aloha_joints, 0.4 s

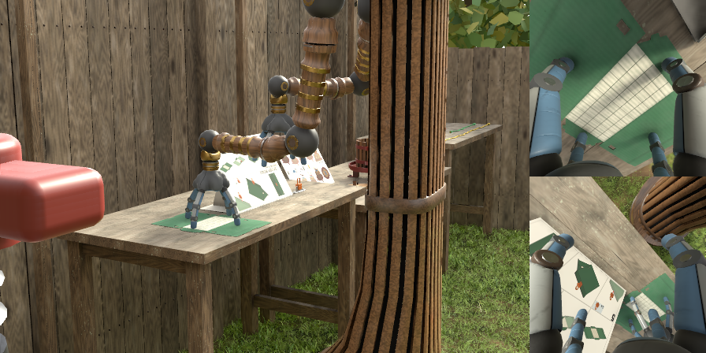R joints 70 52 -117 126 45 -94 -22, 446 -193 203, 0 1 -100, 8 100 1, 195, tips 0 -110 179, 109 0 179, 0 109 179, -109 0 179. L joints -26 7 13 85 -2 -91 98, 574 109 21, 0 0 -100, -9 -100 0, 195, tips 0 110 179, 110 0 179, 0 -110 179, -110 0 179. Torso joints 616. Base. Camera -731 2265 615, 44 -88 -17, -89 -45 -1
[-0.462, 0.121, 0.226, 1.481, -0.029, -1.597, 1.717, 1.00, 0.000, 0.110, 0.179, 0.110, 0.000, 0.179, 0.000, -0.110, 0.179, -0.110, 0.000, 0.179, 1.224, 0.913, -2.037, 2.205, 0.785, -1.640, -0.375, 1.00, 0.000, -0.110, 0.179, 0.109, 0.000, 0.179, 0.000, 0.109, 0.179, -0.109, 0.000, 0.179, 0.616, 0.000, 0.000, 0.000]

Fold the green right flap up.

[-0.461, 0.121, 0.226, 1.462, -0.028, -1.576, 1.717, 1.00, 0.000, 0.110, 0.179, 0.110, 0.000, 0.179, 0.000, -0.110, 0.179, -0.110, 0.000, 0.179, 1.224, 0.912, -2.036, 2.204, 0.786, -1.640, -0.376, 1.00, 0.000, -0.110, 0.179, 0.109, 0.000, 0.179, 0.000, 0.109, 0.179, -0.109, 0.000, 0.179, 0.616, 0.000, 0.000, 0.000]
